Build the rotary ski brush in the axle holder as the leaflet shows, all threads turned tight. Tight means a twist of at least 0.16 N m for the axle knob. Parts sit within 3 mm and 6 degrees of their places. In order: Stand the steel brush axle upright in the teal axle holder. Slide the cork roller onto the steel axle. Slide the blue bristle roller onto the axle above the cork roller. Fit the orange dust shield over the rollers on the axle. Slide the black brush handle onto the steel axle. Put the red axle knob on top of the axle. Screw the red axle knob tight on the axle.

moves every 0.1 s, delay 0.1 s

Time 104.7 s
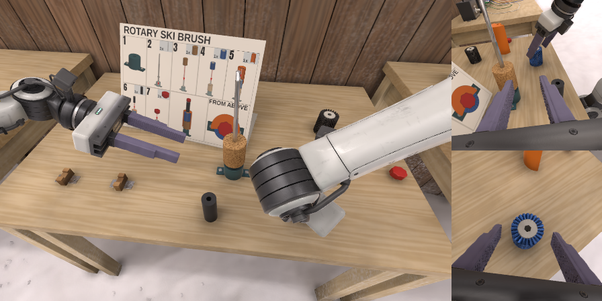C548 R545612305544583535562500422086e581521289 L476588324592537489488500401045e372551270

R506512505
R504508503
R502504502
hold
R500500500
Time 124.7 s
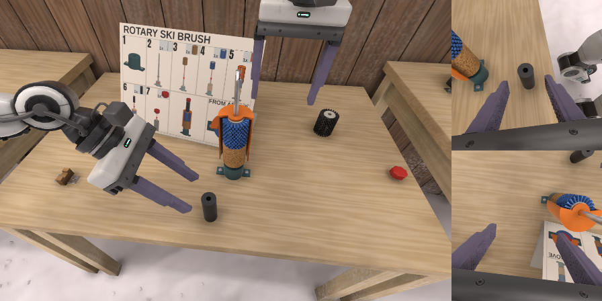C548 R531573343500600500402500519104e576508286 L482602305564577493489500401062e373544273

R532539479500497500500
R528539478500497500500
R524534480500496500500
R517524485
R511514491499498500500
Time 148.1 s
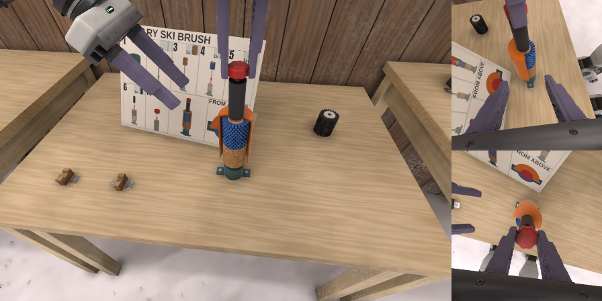C548 R505554335500600500600500499034e559507287 L478565339563577493489500401062e387534289

R500501500500552499500
R500501500500552500500
R501501500500552500500
R500500500500552500500e498492496
R500500500500552500500
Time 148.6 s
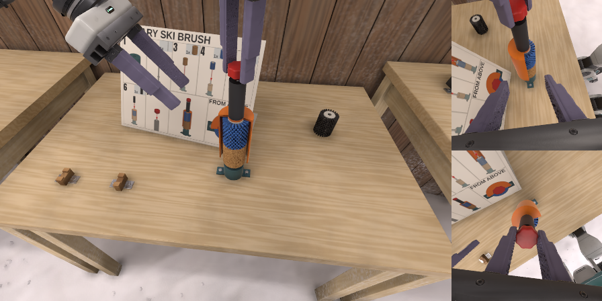C548 R505554336500600500554500416034e559505287 L478565339563577493489500401062e387534289

R500501500500552500500
R500501500500552500500
R500501500499552500500
R500501500499552500500
R500501500500552500500
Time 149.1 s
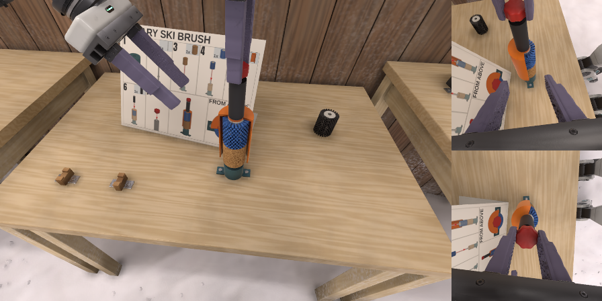C548 R505554336500600500458500409034e558502285 L478565339563577493489500401062e387534289

R500501500500552500500e497492496
R500501500500552500500
R500501500500553500500
R500501500500553500500
R500501500500552500500
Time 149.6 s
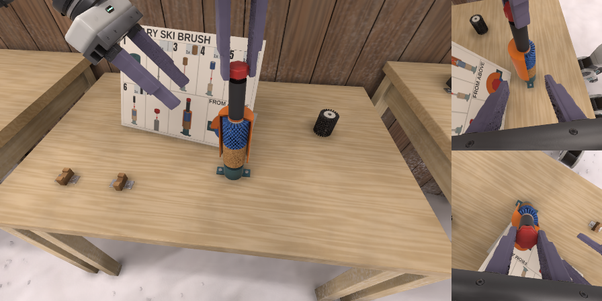C548 R505554336500600500401500486034e557498283 L478565339563577493489500401062e387534289

R500501500500552500500
R500501500500552500500
R500501500500552500500e495492494
R500501500500552500500
R500501500500552500500
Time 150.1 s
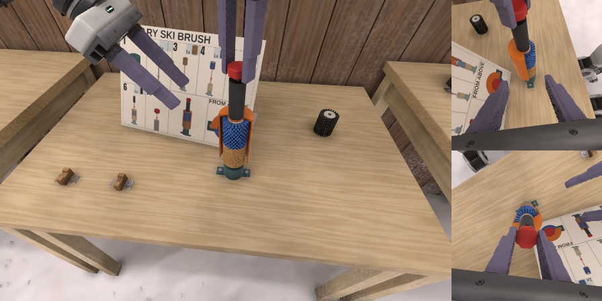C548 R505554336500600500435500576034e555495280 L478565339563577493489500401062e387534289

R500501500500552500500
R500501500500552500500
R500501500500552500500
R500501501500549500515
R500501501500530500500
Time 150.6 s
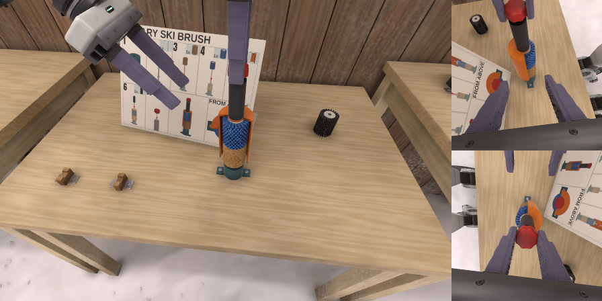C548 R505554335500600500528500596034e552491277 L478565339563577493489500401062e387534289

R500500500500510500500
hold
hold
hold
hold
hold
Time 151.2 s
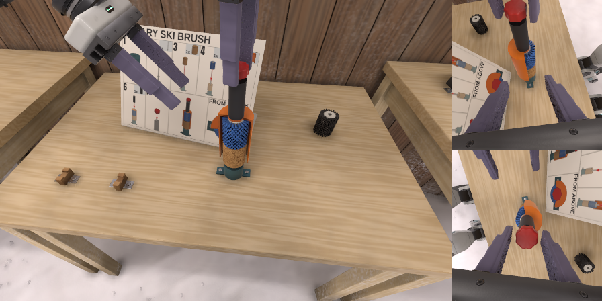C548 R505554335500600500544500590049e551491277 L478565339563577493489500401062e387534289

R500500500500477500500
R500500500500455500500e504503503
R501500501500448500500
R500500500500447500500
R500501500500447500500
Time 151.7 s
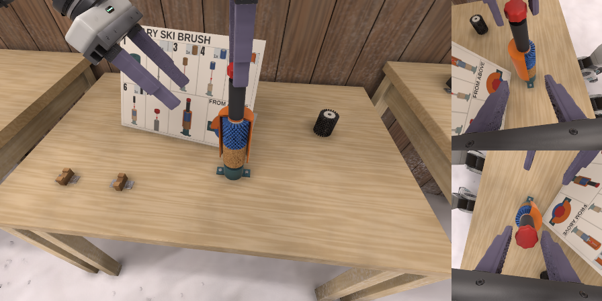C548 R505554336500600500482500598049e553492278 L478565339563577493489500401062e387534289

R500501500500447500500
R500500500500447500500
R500500500500448500500
R500500500500448500500
R500500500500447500500e503504503
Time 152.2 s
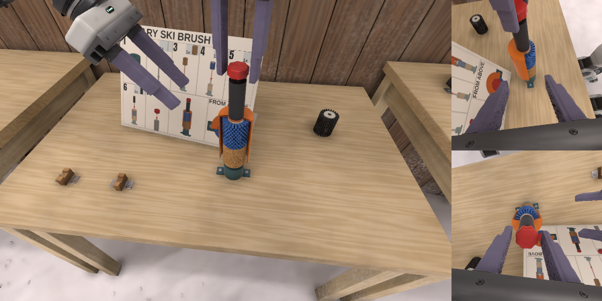C548 R505554336500600500407500536049e556496281 L478565338563577493489500401062e387534289

R500500500500447501500
R500500500500447500500
R500500500500447500500
R500500500500447500500
R500500500500448500500
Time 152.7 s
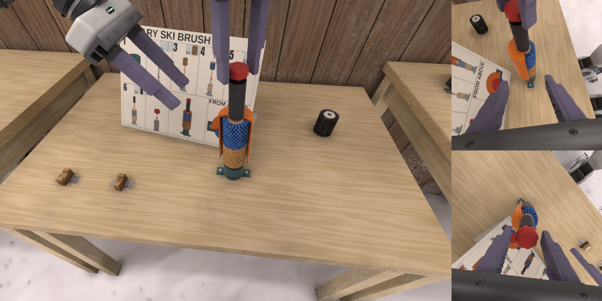C548 R505554336500600500420500440049e557500283 L478566339563577493489500401062e387534289

R500500500500448500500
R500500500500447500500
R500500500500447500500e500504502
R500500500500447500500
R499500500500447500500
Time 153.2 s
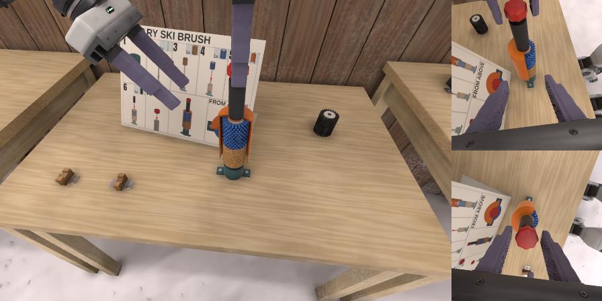C548 R505554336500600500509500400049e558503285 L478565338563577493489500401062e387534289

R500501500500447500500
R500500500500447500500
R500500500500448500500
R500500500500448500500
R500500500500447499500e498502501
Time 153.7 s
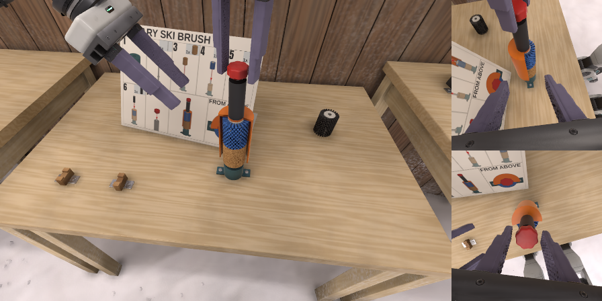C548 R505554336499600500589501454049e559506287 L478565339563577493489500401062e387534289

R500500500500451499500
R500500500500470500500
R500501500500489500500
R500500500
R500500500500501500481
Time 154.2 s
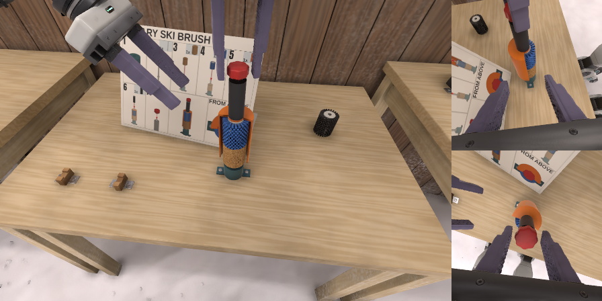C548 R505554336500600500599500511049e559508288 L478565338563577493489500401062e387534289

R500500500
R500500500
hold
hold
hold
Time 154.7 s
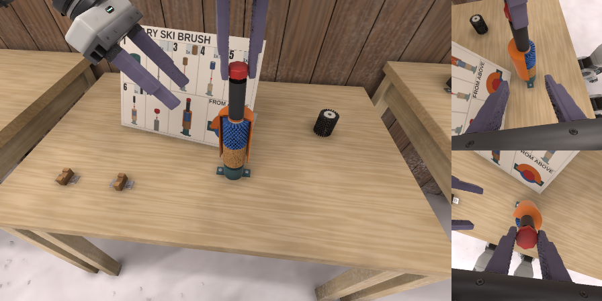C548 R505554336500600500599500510035e559508288 L478565339563577493489500401062e387534289

hold
R500500500500500500494
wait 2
R500500500500522500500
R500500500500545500500
R500500500500552500500
R500500500500552500500
R500500500500553500500
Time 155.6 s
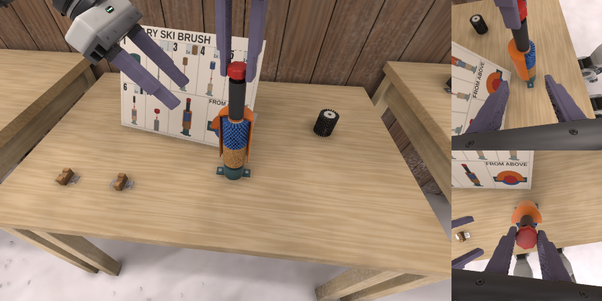C548 R505554336500600500586500449035e559507287 L478565339563577493489500401062e387534289

R500500500500553500500e499492496
R500500500500553500500
R500500500500553500500
R500500500500553500500
R500500500500553500500
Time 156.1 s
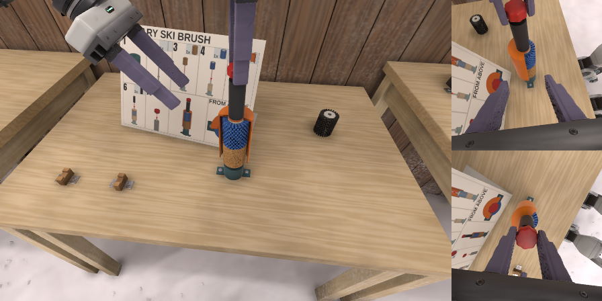C548 R505554336500600500502500400035e558503285 L478565339563577493489500401062e387534289

R500500500500553500500
R500500500500552500500
R500500500500552500500
R500500500500553500500e497491495
R500500500500553500500
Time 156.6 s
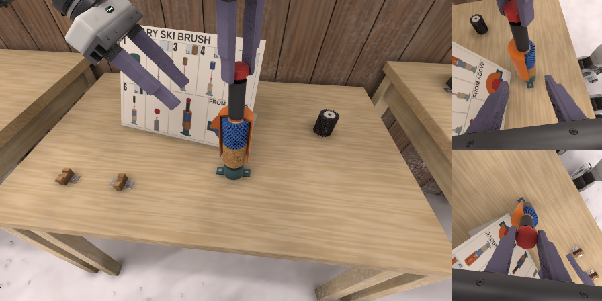C548 R505554335500600500417500445035e558501284 L478565339563577493489500401062e387534289

R500500500500553500500
R500500500500553500500
R500500500500553500500
R500500500500553500500
R500500501500553500500
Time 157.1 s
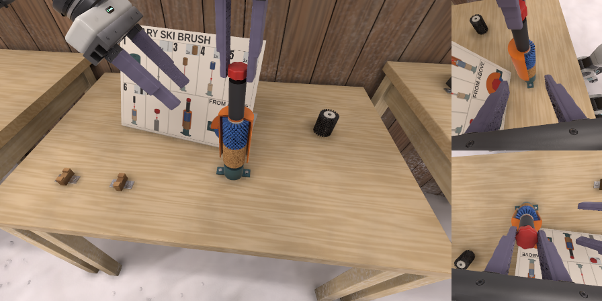C548 R505554335500600500409500542035e556497282 L478565339563577493489500401062e387534289

R500500500500553500500
R500500500500553500500e494491493
R500500500500552500500
R500500500500552500500
R501500500500553500500
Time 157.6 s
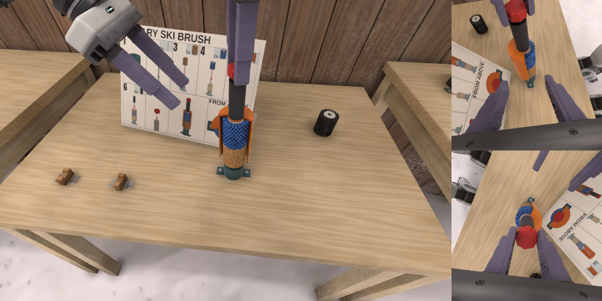C548 R505554336500600500487500599035e554493278 L478565339563577493489500401062e387534289

R500500500500549500515
R500500500500530500500
R500500500500510500500
hold
R500500500500500500500
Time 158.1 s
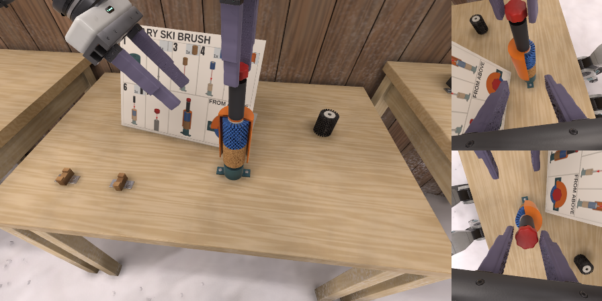C548 R505554335500600500543500590050e551491276 L478565339563577493489500401062e387534289

hold
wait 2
R500500500500477500500
R500500500500454500500
R501500501500447500500
R500500501500447500500
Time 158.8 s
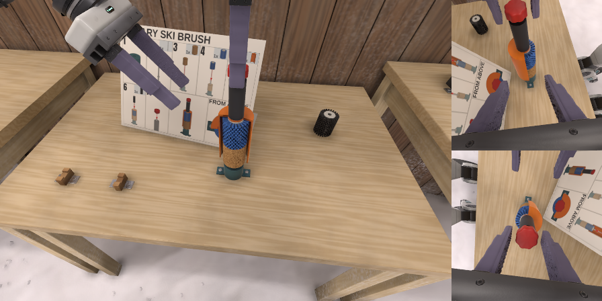C548 R505554335500600500500500600050e553492278 L478565339563577493489500401062e387534289

R500500500500447500500
R500500500500447500500e503504503
R500500500500446500500
R500500500500446500500
R500500500500447500500
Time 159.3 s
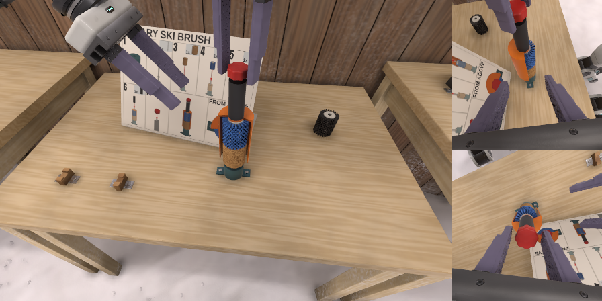C548 R505554336500600500414500552050e555496281 L478565339563577493489500401062e387534289

R500500500500447500500
R500500500501446500500
R500501500500446500500
R500500500500447500500
R500500500500447500500
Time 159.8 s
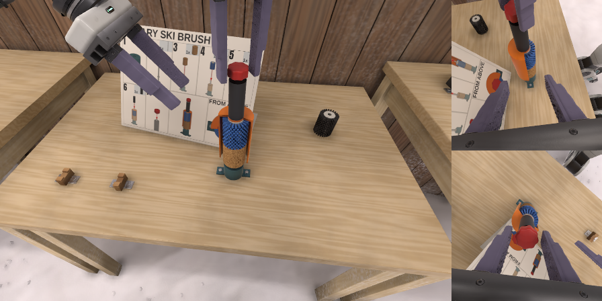C548 R505554336500600500411500454050e557500283 L478565339563577493489500401062e387534289

R500500500500447500500e502504502
R500500500500446500500
R500500500500446500500
R500500500500447500500
R500500500500447500500
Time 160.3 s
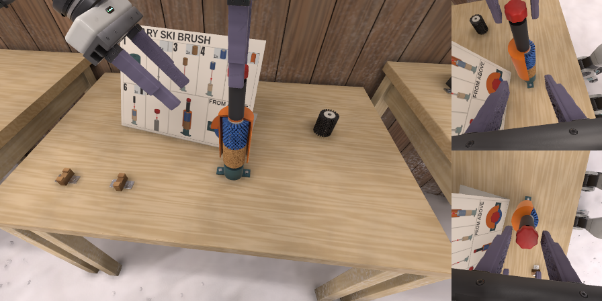C548 R505554336500600500494500400050e558503285 L478565339563577493489500401062e387534289

R500500500500446500500
R500500500500446500500
R500501500500447500500
R500500500500447499500e498502501
R500500500500447499500
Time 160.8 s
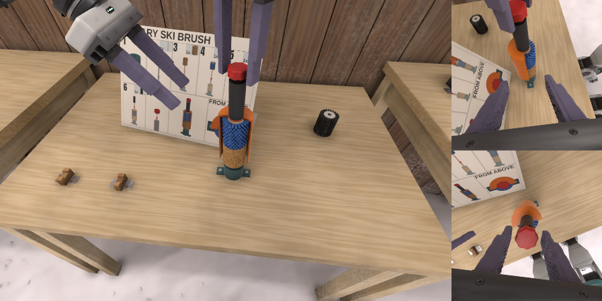C548 R505554336500600500582501443050e559507287 L478565338563577493489500401062e387534289

R500500500500446500500
R500500500499450500500
R500500500500470500500
R499500500500490500500
R500500500
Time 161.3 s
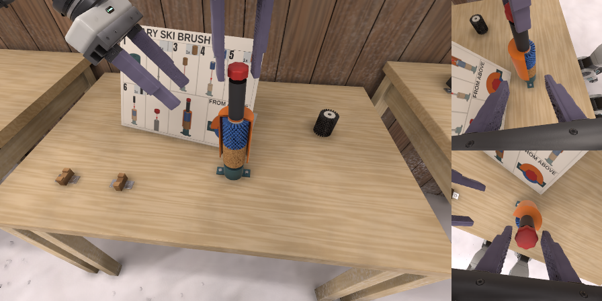C548 R505554336500600500598500518050e559508288 L478565339563577493489500401062e387534289

R500500500500500500480
hold
hold
hold
hold
hold
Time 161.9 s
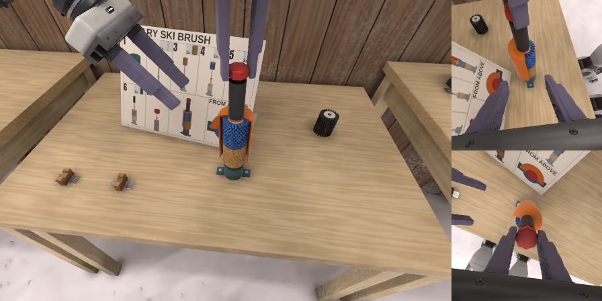C548 R505554336500600500598500518035e559508288 L478565339563577493489500401062e387534289

R500500500500500500494
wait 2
R500500500500523500500
R500500500500546500500
R500500500500553500500
R500500500500553500500
R500500500500553500500e499492496
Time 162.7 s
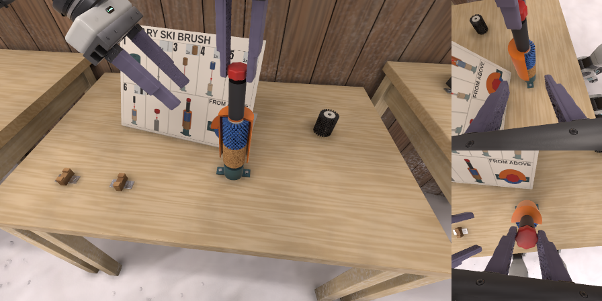C548 R505554336500600500589500455035e559507287 L478565339563577493489500401062e387534289

R500500500500554500500
R500500500500554500500
R500500500500553500500
R500500500500553500500
R500500500500554500500
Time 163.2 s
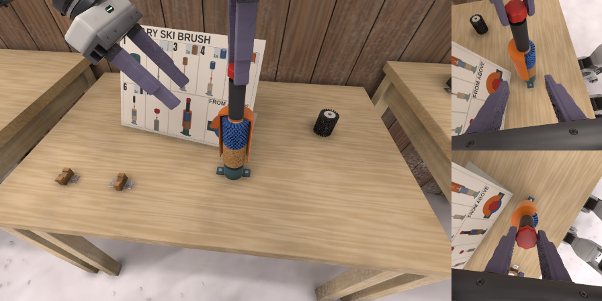C548 R505554336500600500508500400035e559504286 L478565339563577493489500401062e387534289

R500500500500554500500
R500500500500554500500
R500500500500554500500e497492496
R500500500500553500500
R500500500500553500500
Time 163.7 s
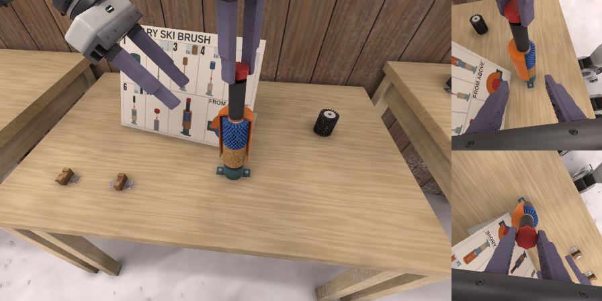C548 R505554336500600500418500442035e558501284 L478565339563577493489500401062e387534289

R500500500500554500500
R500500501500554500500
R500500501500554500500
R500500500500554500500e496491494
R500500500500553500500
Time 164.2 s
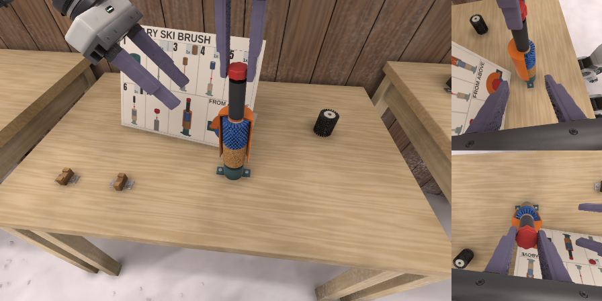C548 R505554336500600500408500540035e556498282 L478565339563577493489500401062e387534289

R500500500500553500500
R500500500500554500500
R500500500500554500500
R500501500500553500500
R500501500500553500500
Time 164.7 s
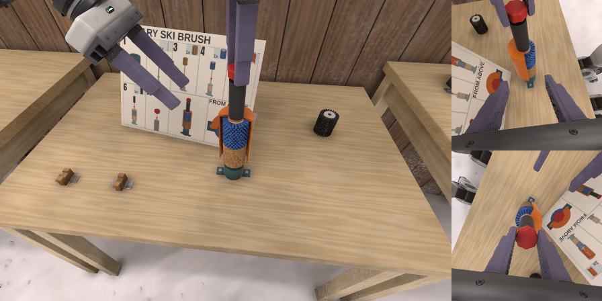C548 R505554336500600500487500599035e554494279 L478565339563577493489500401062e387534289

R500501500500550500515e493492493
R501500500500531500500
R501500500500511500500
hold
hold
